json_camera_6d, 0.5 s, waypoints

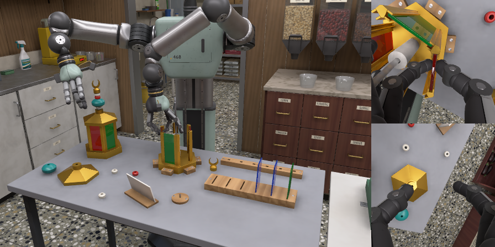R -376 -70 1193, 34 94 5, 12 1 -99, 53, tips 0 -36 145, 23 103 129, 0 35 147, -23 103 129. L -95 31 1309, 13 95 27, -99 15 -5, 0, tips 0 11 144, 23 -77 145, 0 -7 146, -23 -77 145. Base. Camera 1489, -2 -93 -36
{"right": {"position": [-0.376, -0.070, 1.193], "rotation": [0.934, -0.341, 0.110, 0.119, 0.005, -0.993], "gripper": 0.053, "thumb": [0.000, -0.036, 0.145], "index": [0.023, 0.103, 0.129], "middle": [0.000, 0.035, 0.147], "ring": [-0.023, 0.103, 0.129]}, "left": {"position": [-0.095, 0.031, 1.309], "rotation": [0.083, 0.264, -0.961, -0.988, 0.146, -0.046], "gripper": 0.000, "thumb": [0.000, 0.011, 0.144], "index": [0.023, -0.077, 0.145], "middle": [0.000, -0.007, 0.146], "ring": [-0.023, -0.077, 0.145]}, "base": [0.000, 0.000, 0.000]}

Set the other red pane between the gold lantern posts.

{"right": {"position": [-0.376, -0.070, 1.192], "rotation": [0.934, -0.341, 0.110, 0.119, 0.005, -0.993], "gripper": 0.053, "thumb": [0.000, -0.036, 0.145], "index": [0.023, 0.102, 0.129], "middle": [0.000, 0.034, 0.147], "ring": [-0.023, 0.102, 0.129]}, "left": {"position": [-0.099, 0.003, 1.298], "rotation": [0.084, 0.265, -0.961, -0.988, 0.146, -0.046], "gripper": 0.019, "thumb": [0.000, 0.021, 0.144], "index": [0.023, -0.091, 0.138], "middle": [0.000, -0.018, 0.146], "ring": [-0.023, -0.090, 0.139]}, "base": [0.000, 0.000, 0.000]}
